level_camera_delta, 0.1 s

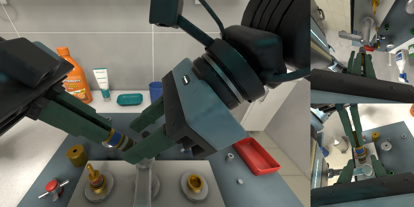R -27 148 123, -71 70 0, 0 -1 100, 44. L -76 129 122, 71 71 1, -1 -1 100, 7. Base. Camera 360, 0 58 82, 100 0 0

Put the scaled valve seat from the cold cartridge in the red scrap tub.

R491509500500500500500 L500500500500500500494
